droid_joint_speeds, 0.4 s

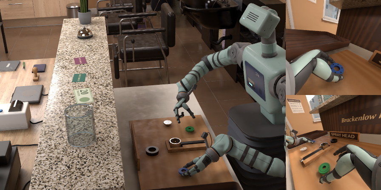R joints 21 63 -33 122 93 -34 42, 398 -120 844, -25 78 -58, 95 30 0, 51, tips 13 -4 104, 13 83 105, 5 37 62. L joints 12 31 -25 121 0 -82 149, 515 231 810, 74 -37 -57, -44 -90 0, 23, tips 13 -14 105, 13 -63 106, 5 -37 63. Torso joints 201. Camera 950 1541 1853, -18 -88 -45, -98 21 -3

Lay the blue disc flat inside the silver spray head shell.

[0.00, 0.00, 0.00, 0.00, 0.00, 0.00, 0.00, 0.37, 0.000, 0.000, 0.000, 0.000, 0.000, 0.000, 0.000, 0.000, 0.000, 0.00, 0.00, 0.00, 0.00, 0.00, 0.00, 0.00, 0.89, 0.002, -0.012, -0.004, 0.000, 0.016, -0.002, 0.000, 0.000, -0.010, 0.000]
